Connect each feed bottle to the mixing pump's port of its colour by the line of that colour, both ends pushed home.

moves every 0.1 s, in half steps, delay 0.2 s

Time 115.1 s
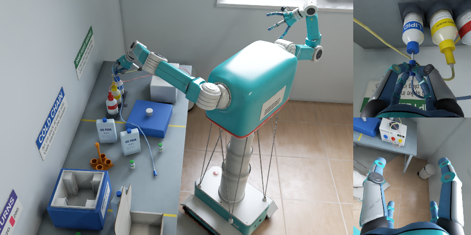C545 R634769701430567523553529580126t500427623i572500623m500572623r428500623e691802689 L414820673437577513541547422007t500505621i506500621m500485622r484500621e474759602

Lm497518490r519502489
Lm497518490r519502489
L501496498m497518490r519502489
Lm497518490r519502489
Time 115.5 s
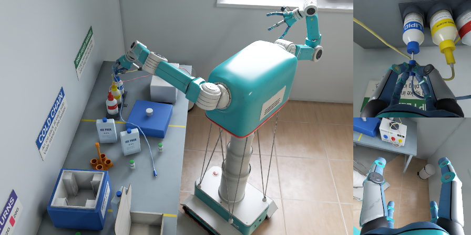C545 R634769701430567523553529580126t500427623i572500623m500572623r428500623e691802689 L415820673437577513541547422007t500505621i506500621m500485622r484500621e474759602

Lm497518490r519502489
L501492498m497518490r519502489
L503480500m497518490r519502489
L507466498m497518490r519502489
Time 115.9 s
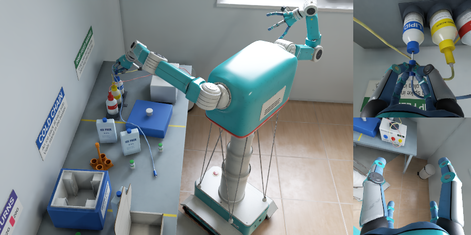C545 R634769701430567523553529580126t500427623i572500623m500572623r428500623e691802689 L415820673437577513541547422007t500505621i506500621m500485622r484500621e474759601

L516456492m497518490r519502489
L526450490m497518490r519502489e495448483
L537454486m497518490r519502489e498442480
L544466484m497518490r519502489
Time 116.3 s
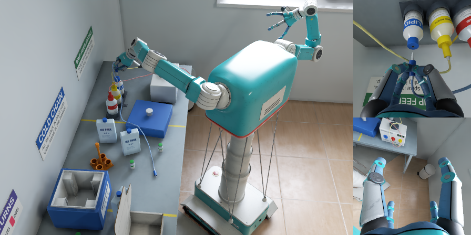C545 R634769701430567523553529580126t500427623i572500623m500572623r428500623e691802689 L417813672437577513541547422007t500505621i506500621m500485622r484500621e473751599

L545482482m497518490r519503489
L537504486m497518490r519503489
L519526492m497518490r519503489
L497536500m497518490r519503489
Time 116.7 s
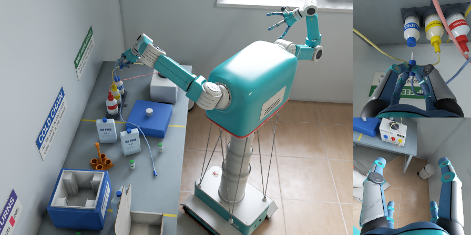C545 R634769701430567523553528580126t500427623i572500623m500572623r428500623e691802689 L426808669437576513541547422007t500505621i506500621m500485622r484500621e472743595

L475536508m497518490r519503489
L462526513m497518490r519503489
L458518515m497518490r519503489
L462510513m497518490r519503489
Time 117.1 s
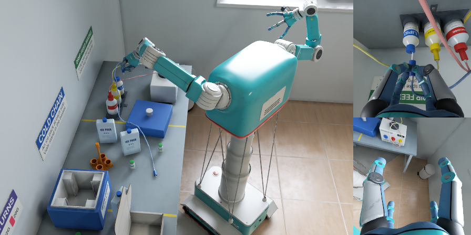C545 R634769701430567523553528580126t500427623i572500623m500572623r428500623e691802689 L423815670437577512541547422007t500505621i506500621m500485622r484500621e472750597

L468506511m497518490r519503489
L477502507i481500487m500519489
L488502503
hold
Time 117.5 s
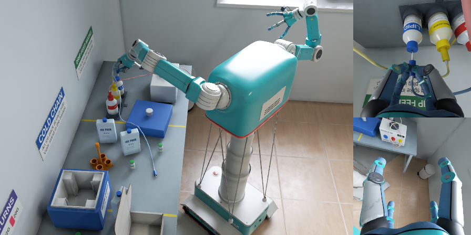C545 R634769701430567523553528580126t500427623i572500623m500572623r428500623e691802689 L416818673437577512541547422007t500505621i506500621m500485622r484500621e473757601

L498498499
hold
hold
hold
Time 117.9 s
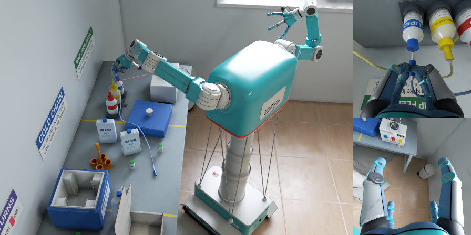C545 R634769701430567523553528580126t500427623i572500623m500572623r428500623e691802689 L414818673437577513541547422007t500505621i506500621m500485622r484500621e473758601

hold
hold
hold
L501500498
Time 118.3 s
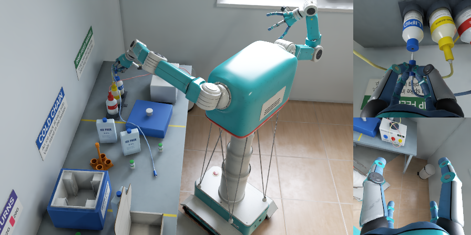C545 R634769701430567523553529580126t500427623i572500623m500572623r428500623e691802689 L414818673437577513541547422007t500505621i506500621m500485622r484500621e473758601

L501502498
L501504498501500498500
L503504500
L501506498
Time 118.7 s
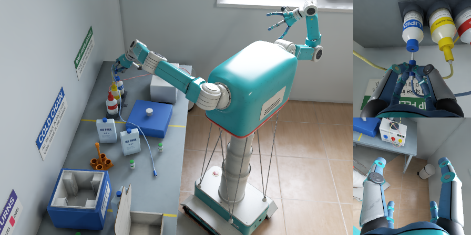C545 R634769701430567523553529580126t500427623i572500623m500572623r428500623e691802689 L414819673437577513541547422007t500505621i506500621m500485622r484500621e473758601

L501510498
L500510500
L500510500
L501512498
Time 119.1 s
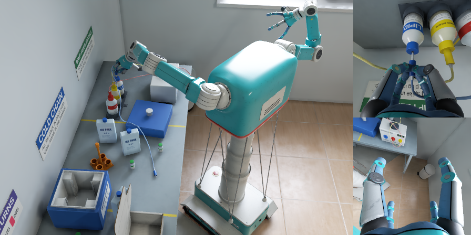C545 R634769701430567523553529580126t500427623i572500623m500572623r428500623e691802689 L414821673438577513542547422007t500505621i506500621m500485622r484500621e473760601

L501514498
L501516498
L501518498t500486491i479500485m500522487r521500488
L498518499t500484489i476500482m500524484r524500485
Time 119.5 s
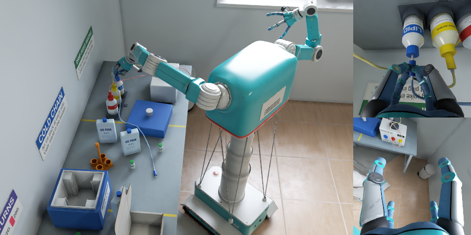C545 R634769701430567523553528580126t500427623i572500623m500572623r428500623e691802689 L415824673437577513541547422007t500505621i506500621m500485622r484500621e473762602

L498518499t500482487i474500479m500527482r527500483
L498522499
L496524499
L496526499
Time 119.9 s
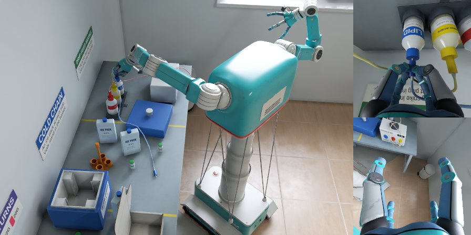C545 R634769701429567523553529580126t500427623i572500623m500572623r428500623e691802689 L414825673437576513541548422006t500504621i506500621m500485621r484500621e474763602

L497522500
L500520497
L500518497e503506502
L500510497r526500483e501496498
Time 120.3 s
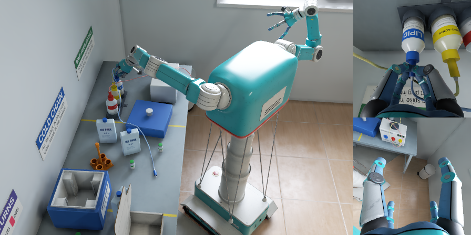C545 R634769701429567523553529580126t500427623i572500623m500572623r428500623e691802689 L414827673437576513541548422006t500504621i506500621m500485621r484500621e474765603

L504502498e498492499
L502496497
L501494498
L501494498
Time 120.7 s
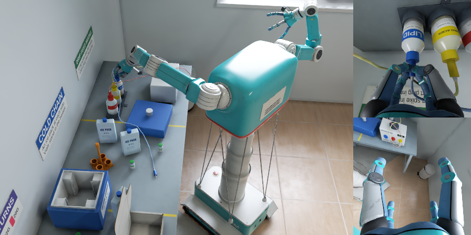C545 R634769701430567523553529580126t500427623i572500623m500572623r428500623e691802689 L414827673437577513541547422006t500504621i506500621m500485621r484500621e474763602

L501494498t500488492i481500487m500519489r519500489
Lm500518489
hold
Lt500488492i481500487r518500489
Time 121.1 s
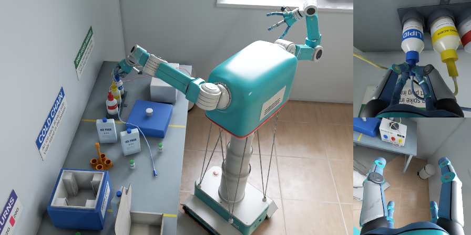C545 R634769701430567523553529580126t500427623i572500623m500572623r428500623e691802689 L414827673438577513541547422006t500504621i506500621m500485622r484500621e474763602

L501496498t500495496i489500492m500513493r513500493
Lt500509500i505500499m500501499r502500499
Lt500517501i516500501m500493501r494500501
Lt500517502i516500502m500492501r493500501
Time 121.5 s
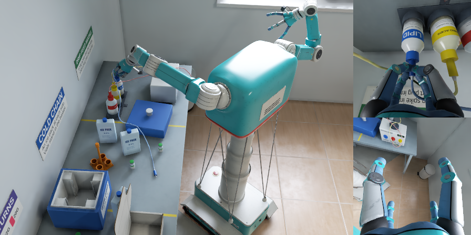C545 R634769701430567523553528580126t500427623i572500623m500572623r428500623e691802689 L414827673438577513541547422008t500505621i506500621m500484622r484500622e474763602

Lm500493501r493500501
L503498500m500494501r496500501
L511494499m500497501r499500501
L524488496
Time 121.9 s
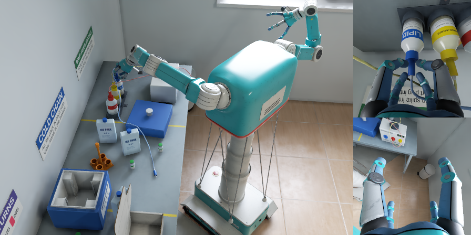C545 R634769701430567523553529580126t500427623i572500623m500572623r428500623e691802689 L414827673437577513541547422032t500523623i521500623m500477623r477500623e474762602

L543476491m500501500r501500500
L560470486
L558464488497500498500
L549462490493498492500
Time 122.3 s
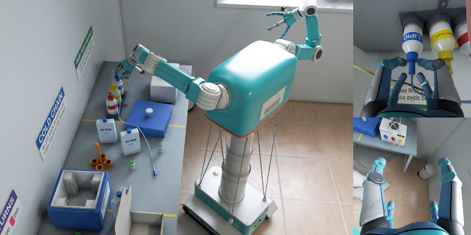C545 R634769701430567523553529580126t500427623i572500623m500572623r428500623e691802689 L423823671437577513541547422034t500523623i523500623m500476623r477500623e472754599

L545446492493500487500m500501500e505452491
L548426487491502483500
L549410477488506480500
L549406467486510479500
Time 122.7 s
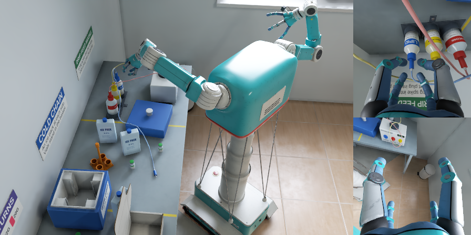C545 R634769701430567523553529580126t500427623i572500623m500572623r428500623e691802689 L432814669443581510544541420034t500523623i523500623m500476623r477500623e473743596

L546408455485512478500
L546414442483516476500e494442447
L543428427480520477500e491450437
L540442414480524477500e486460428
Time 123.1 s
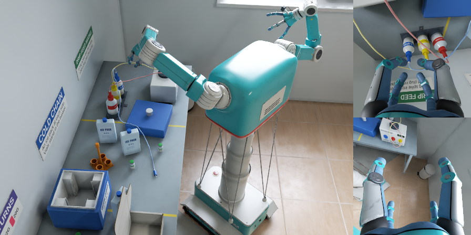C545 R634769701430567523553529580126t500427623i572500623m500572623r428500623e691802689 L442796661457590504544525413033t500523623i523500623m500477623r477500623e471731586

L536460403480524477500e481472418
L533476398482524478500e480482415
L531494394482526478500e482490414
L528504394482526481500
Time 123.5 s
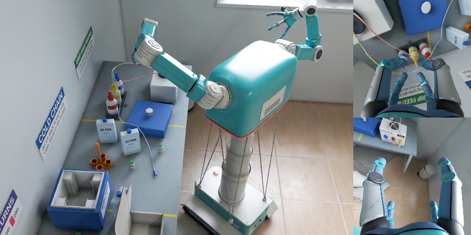C545 R634769701430567523553529580126t500427623i572500623m500572623r428500623e691802689 L451786642473596497530505405033t500523623i523500623m500477623r477500623e467724569

L525514395484526482500
L524522393482524483500
L522528395482522483500
L521534397482522483500e496516428
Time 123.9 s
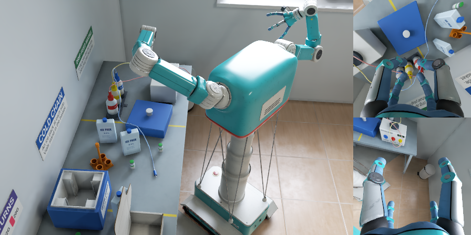C545 R634769701430567523553529580126t500427623i572500623m500572623r428500623e691802689 L457788619485598489511490401033t500523623i523500623m500477623r477500623e464725551

L520540398484522485500e499518430
L517542401486522486500e501520434
L517548401484522488500
L516552406484520488500
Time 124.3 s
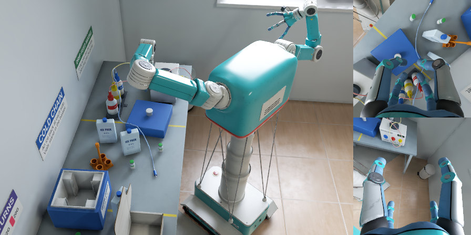C545 R634769701430567523553529580126t500427623i572500623m500572623r428500623e691802689 L462796597493597478493478403033t500523623i523500623m500477623r477500623e464729536

L515556407484518488500
L515558407486518486500
L514560409484518488500
L514562412484518488500
